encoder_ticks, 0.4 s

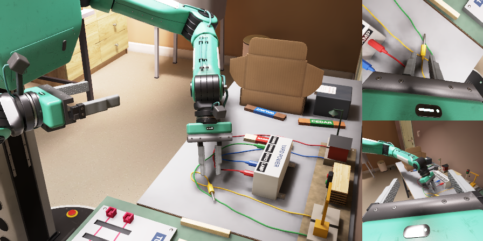R joints -3 52 3 136 -72 41 -47, 447 -188 317, 41 91 -7, 91 -41 10, 110. L joints 66 31 -88 97 64 -51 -173, 610 18 47, 25 -45 -85, -87 -49 0, 28. Torso joints 667. Camera 897 -744 645, -38 79 -49, 90 43 -1
2017,2638,2082,3595,1227,2511,1512,110,2796,2405,1052,3150,2777,1464,83,28,667

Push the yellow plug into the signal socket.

2017,2638,2082,3594,1227,2511,1512,110,2785,2379,1051,3130,2739,1464,127,23,666
